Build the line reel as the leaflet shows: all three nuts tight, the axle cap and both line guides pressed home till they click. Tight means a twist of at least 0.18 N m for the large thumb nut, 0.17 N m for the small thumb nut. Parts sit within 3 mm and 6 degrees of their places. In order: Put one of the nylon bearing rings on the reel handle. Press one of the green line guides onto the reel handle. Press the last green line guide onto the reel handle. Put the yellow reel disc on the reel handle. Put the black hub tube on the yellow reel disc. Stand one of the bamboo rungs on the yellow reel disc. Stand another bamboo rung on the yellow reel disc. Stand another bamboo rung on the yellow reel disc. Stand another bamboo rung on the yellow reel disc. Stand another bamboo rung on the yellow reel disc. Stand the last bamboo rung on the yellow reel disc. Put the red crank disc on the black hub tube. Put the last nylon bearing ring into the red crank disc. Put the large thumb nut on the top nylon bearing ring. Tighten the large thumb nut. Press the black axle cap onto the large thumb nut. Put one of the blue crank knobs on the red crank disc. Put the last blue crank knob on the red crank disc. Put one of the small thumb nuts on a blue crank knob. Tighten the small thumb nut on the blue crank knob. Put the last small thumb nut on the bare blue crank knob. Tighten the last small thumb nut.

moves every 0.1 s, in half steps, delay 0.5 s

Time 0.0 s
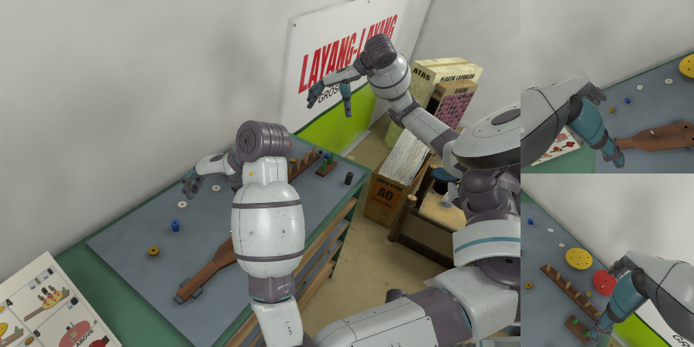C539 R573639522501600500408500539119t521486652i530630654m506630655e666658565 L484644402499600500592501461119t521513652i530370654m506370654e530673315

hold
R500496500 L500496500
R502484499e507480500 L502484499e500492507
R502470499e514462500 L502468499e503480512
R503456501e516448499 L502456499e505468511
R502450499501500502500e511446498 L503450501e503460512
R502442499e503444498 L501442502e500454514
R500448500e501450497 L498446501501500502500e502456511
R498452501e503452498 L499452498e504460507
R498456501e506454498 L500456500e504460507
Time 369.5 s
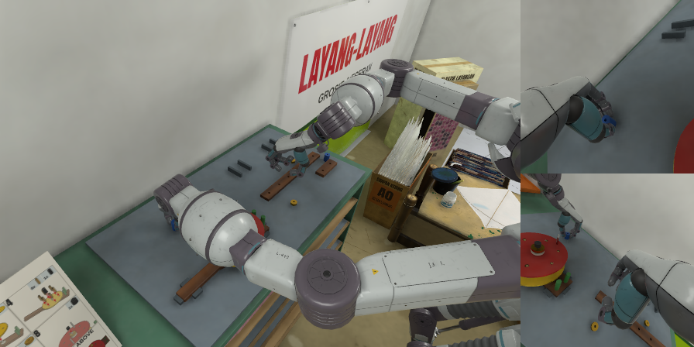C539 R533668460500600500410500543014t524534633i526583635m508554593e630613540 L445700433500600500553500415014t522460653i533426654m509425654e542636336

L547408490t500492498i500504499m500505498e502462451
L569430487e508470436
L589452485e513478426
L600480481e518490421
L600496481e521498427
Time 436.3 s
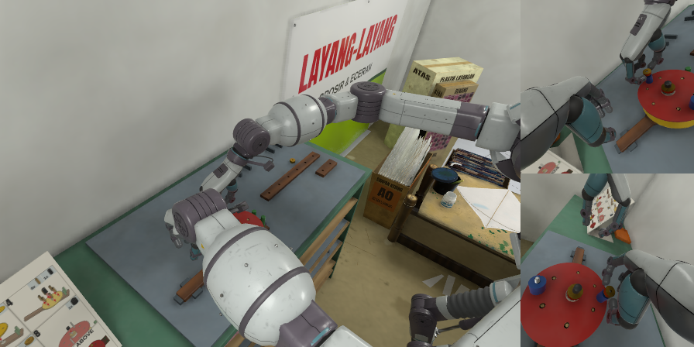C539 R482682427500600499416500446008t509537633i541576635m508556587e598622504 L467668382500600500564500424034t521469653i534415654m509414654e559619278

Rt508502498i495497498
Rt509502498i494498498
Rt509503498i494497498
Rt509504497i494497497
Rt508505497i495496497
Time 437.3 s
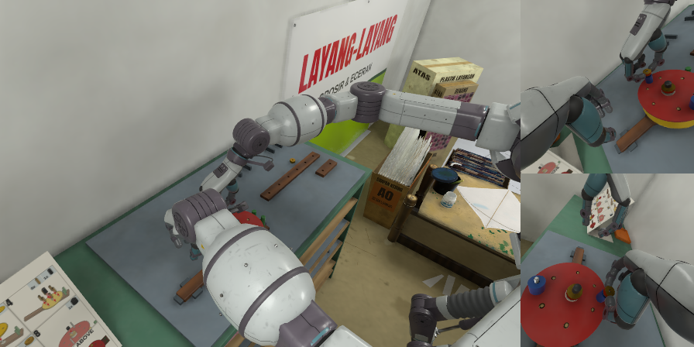C539 R482682427500600499416500446007t519538633i531575635m508556587e598622504 L467668382500600500564499424034t521469653i534415654m509414654e559619278

Rt490501500i510499500
Rt486503500i513495500
Rt488505500i510494500
Rt495506500i504494500
Rt502508499i498493499
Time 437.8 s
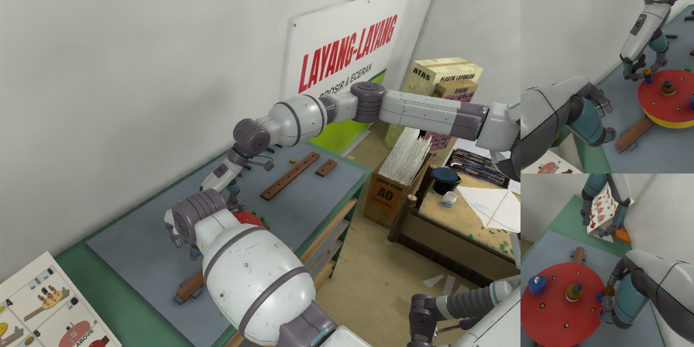C539 R482682427500600499416500446013t524535633i527580634m508556587e598622504 L467668382500600500564500424034t521469653i534415654m509414654e559619278

Rt506509498i495491497
Rt506506499i495493498
Rt505504499i496496498
Rt506503498i496497498
Rt507503498i495497498
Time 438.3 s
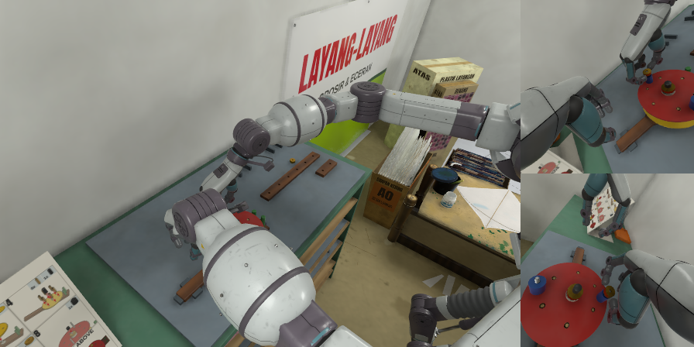C539 R482682427500600499416500446007t509538633i541575634m508556587e598622504 L467668382500600500564500424034t521469653i534415654m509414654e559619278

Rt508503498i495498498
Rt509503498i494497498
Rt509504497i494497497
Rt509505497
Rt508506497i497496497
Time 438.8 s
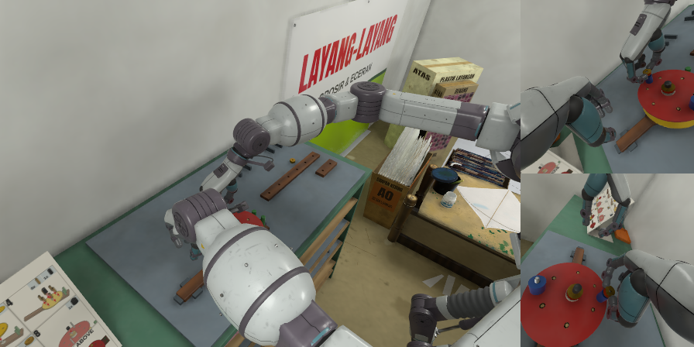C539 R482682427500600499416500446001t512542633i537571634m508556587e598622504 L467668382500600500564500424034t521469653i534415654m509414654e559619278

Rt504499500i498502500
Rt502498499i499504500
Rt501497499i500505500
Rt498498499i503503500
Rt492499500i507500500
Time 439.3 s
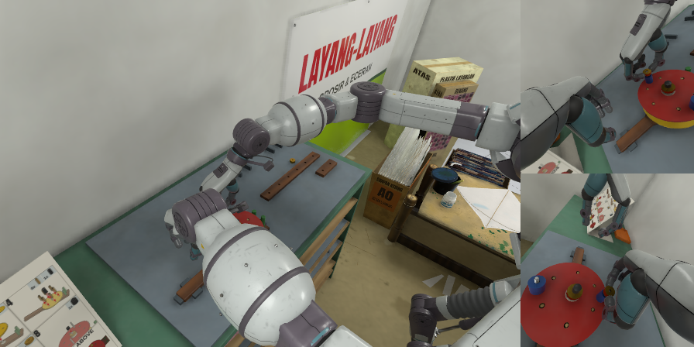C539 R482683427500600499416500446008t520538633i529575634m508556587e598622504 L467668382500600500564499424034t521469653i534415654m509414654e559619278

Rt487502500i512496500
Rt486504500i511494500
Rt492506500i507494500
Rt499507500i500494499
Rt505509499i496492498
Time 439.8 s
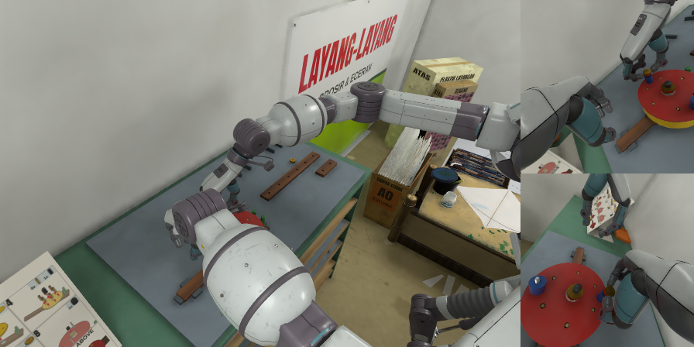C539 R482682427500600499416500446014t524534632i528580634m508556587e598622504 L467668382500600500564500424034t521469653i534415654m509414654e559619278

Rt506508499i495492498
Rt506505499i496495498
Rt506503499
Rt507503498i496497497
Rt508502498i495498497
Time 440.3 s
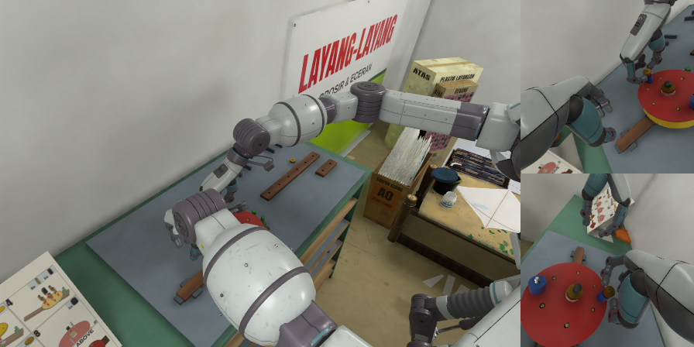C539 R482682427500600499416500446005t509540633i541573634m508556587e598622504 L467668382500600500564500424034t521469653i534415654m509414654e559619278

Rt509503498i494498498
Rt509503498i494497498
Rt509504498i495496498
Rt508505498i496496498
hold
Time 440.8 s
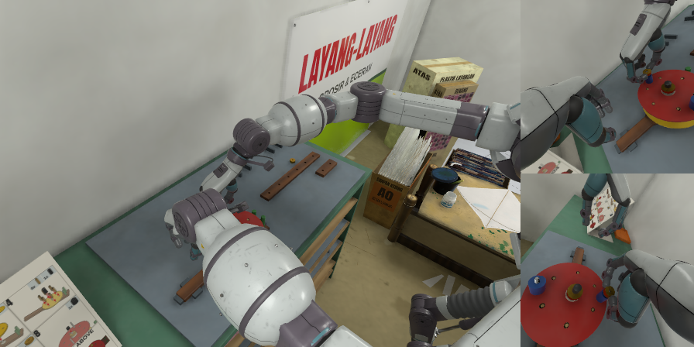C539 R482682427500600499416500446002t513542633i537571634m508556587e598622504 L467668382500600500564500424034t521469653i534415654m509414654e559619278

Rt503498499i498503500
Rt502497499i499506500
Rt500497500i501505500
Rt495499500i506502500
Rt489501500i511498500
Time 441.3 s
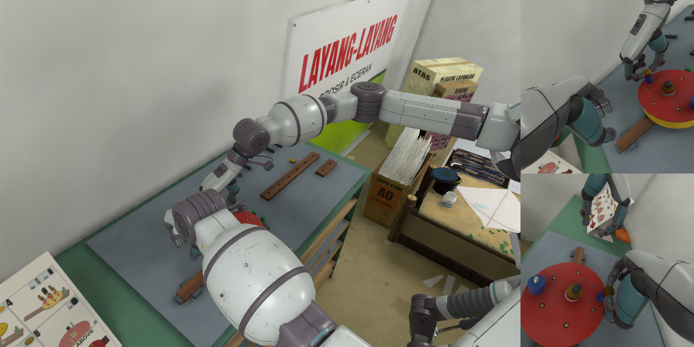C539 R482682427500600499416500446008t521537633i528575634m508556587e598622504 L467668382500600500564499424034t521469653i534415654m509414654e559619278

Rt486504500i513495500
Rt489505500i508494500
Rt496506500i503493499
Rt502508499i497492498
Rt506509498i495492497
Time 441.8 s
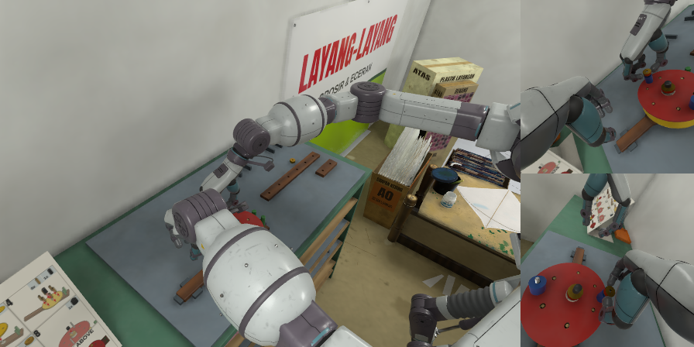C539 R482682427500600499416500446014t522534633i529581634m508556587e598622504 L467668382500600500564500424034t521469653i534415654m509414654e559619278

Rt507506499i496494498
Rt506504499i497496499
Rt506503499i496497499
Rt507502498i495497498
Rt508502498i494498497
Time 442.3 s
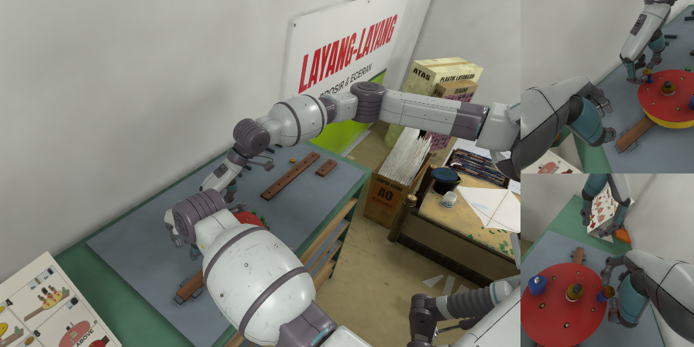C539 R482682427500600499416500446002t510541633i540572634m508556587e598622504 L467668382500600500564500424034t521469653i534415654m509414654e559619278

Rt509503497i494497497
Rt509504498i494497498
Rt509505498i495496498
Rt508505498i497496498
Rt504499500i498502500
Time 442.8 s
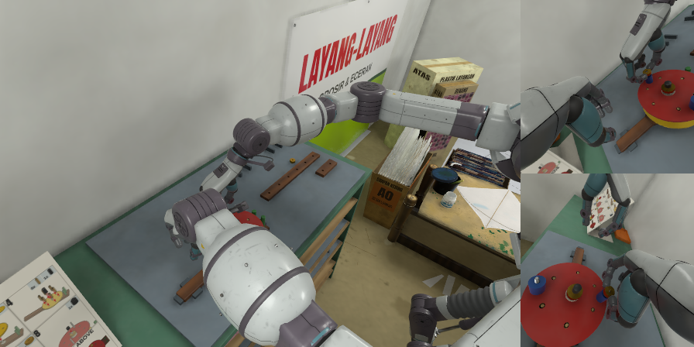C539 R482682427500600499416500446002t513541633i536572635m508556587e598622504 L467668382500600500564500424034t521469653i534415654m509414654e559619278

Rt502498499i500505500
Rt500497499i500505500
Rt497498499i504503500
Rt491500500i509500500
Rt487503500i513496500
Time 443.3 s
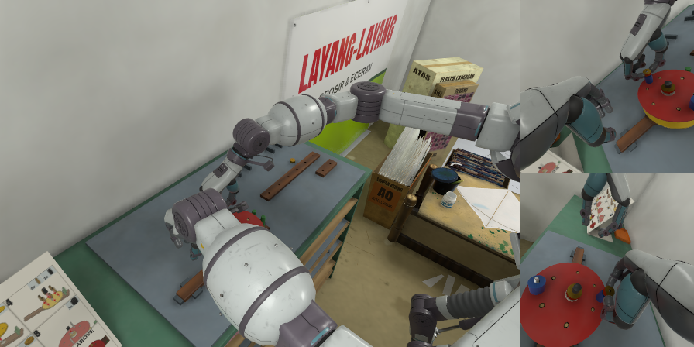C539 R482682427500600499416500446008t522537633i527575634m508556587e598622504 L467668382500600500564499424034t521469653i534415654m509414654e559619278

Rt487505500i511494500
Rt493506500i505494500
Rt500507500i499493499
Rt505508499i495492498
Rt507506499i495493498
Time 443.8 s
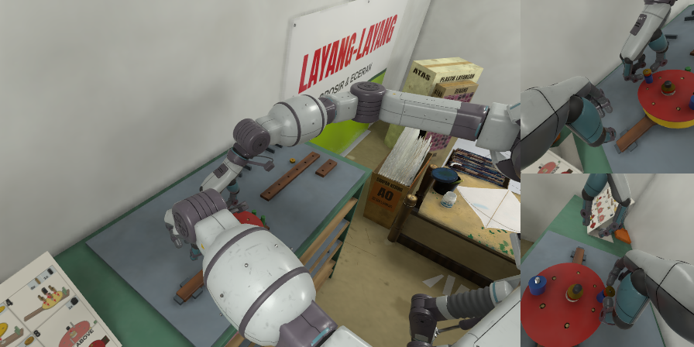C539 R482682427500600499416500446014t520534633i531581634m508556587e598622504 L467668382500600500564500424034t521469653i534415654m509414654e559619278

hold
Rt506503499i496496498
Rt507503498i496497497
Rt508503498i495497497
Rt509503497i495497497
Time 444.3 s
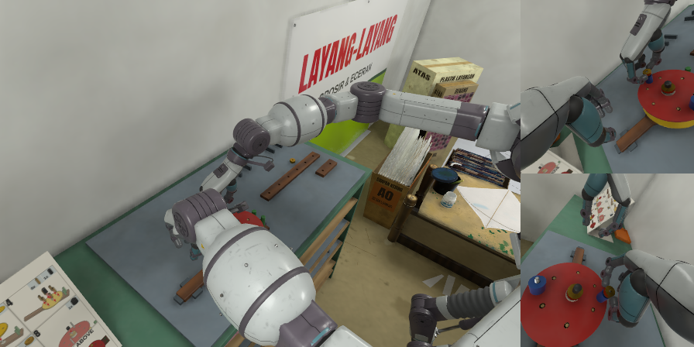C539 R482682427500600499416500446001t510542633i539571634m508556587e598622504 L467668382500600500564500424034t521469653i534415654m509414654e559619278

Rt509503498i494497498
Rt509504498i494496498
Rt508505498i496496498
Rt504499500i497502500
Rt503498499i499504500
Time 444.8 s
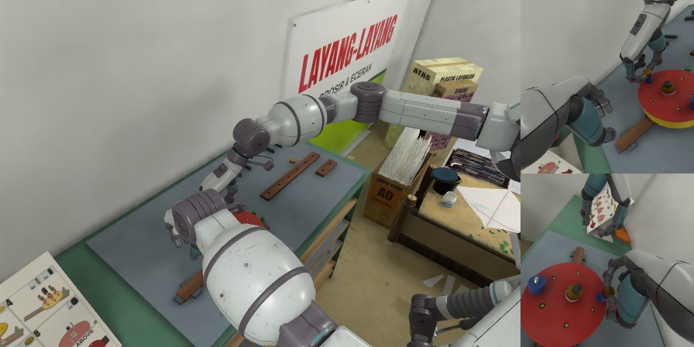C539 R482682427500600499416500446003t514540633i535573634m508556587e598622504 L467668382500600500564499424034t521469653i534415654m509414654e559619278

Rt502497499i500505500
Rt499498499i502504499
Rt493499500i507501500
Rt487502500i511497500
Rt486504500i512494500
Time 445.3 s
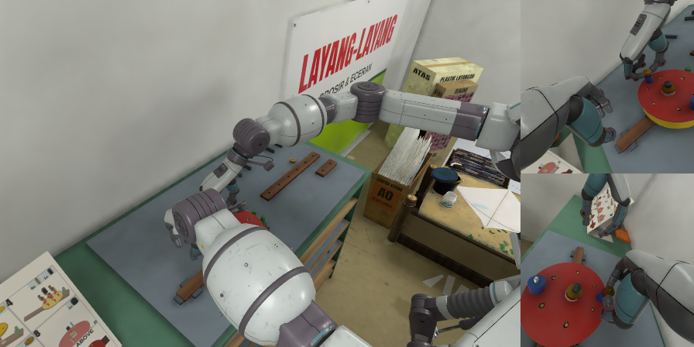C539 R482682427500600499416500446009t523537634i527576635m508556587e598622504 L467668382500600500564499424034t521469653i534415654m509414654e559619278

Rt491505500i508494500
Rt498507500i502494499
Rt504508499i497492498
Rt506509498i495492497
Rt506505499i496494498
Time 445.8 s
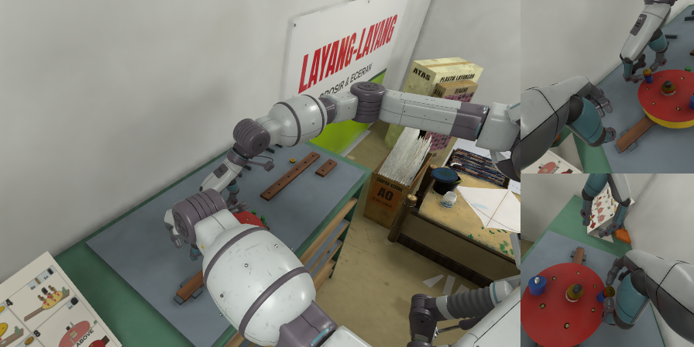C539 R482682427500600499416500446013t517534633i534580635m508556587e598622504 L467668382500600500564500424034t521469653i534415654m509414654e559619278

Rt506503499i496496499
Rt506503499i495497499
Rt508502498i495497498
Rt508503498i494498497
R500502500t509503497i494497497
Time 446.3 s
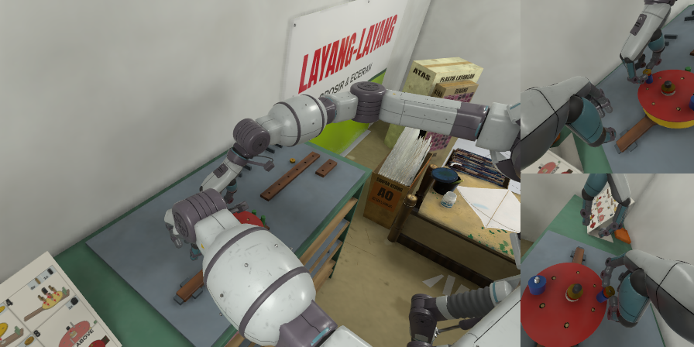C539 R482682427500600499416500446000t511543633i539570633m508556587e598622504 L467668382500600500564500424034t521469653i534415654m509414654e559619278

Rt509504497i495497497
Rt509505498i496496498
hold
Rt503498500i498502500
Rt501497499i499505500
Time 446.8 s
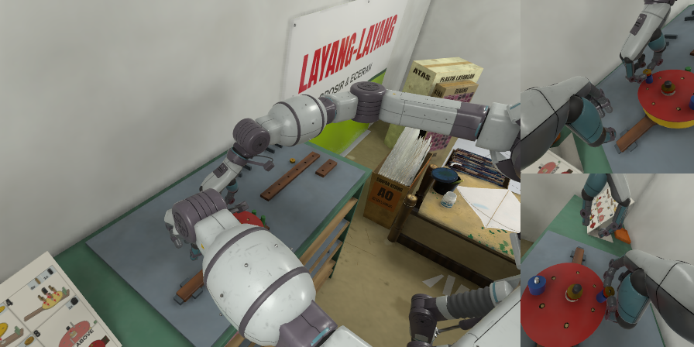C539 R482682427500600499416500446005t515539633i534573634m508556587e598622504 L467668382500600500564500424034t521469653i534415654m509414654e559619278

Ri500505500
Rt496499500i505503500
Rt490501500i510499500
Rt486503500i513495500
Rt488504500i510494500
